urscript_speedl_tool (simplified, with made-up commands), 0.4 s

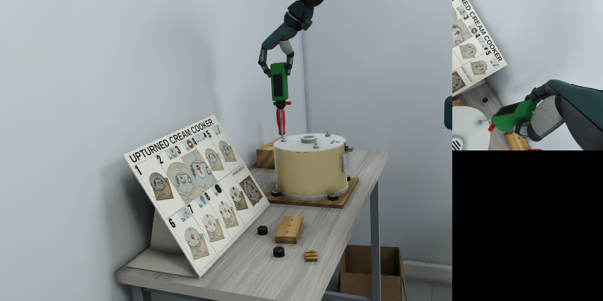R 139 134 1387, 8 97 23, -95 1 31, 35, tips 18 20 124, 24 71 125, 7 71 125. Base. Camera 499, -2 25 97, 100 10 0

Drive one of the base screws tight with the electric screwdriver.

speedl(in_tool([0.002, 0.000, 0.014, 0.00, 0.00, 0.00]), a=5)
rq_move(200)
set_thumb([0.000, 0.000, 0.000])
set_index([0.000, 0.000, 0.000])
set_middle([0.000, 0.000, 0.000])
set_base([0.000, 0.000, 0.000])
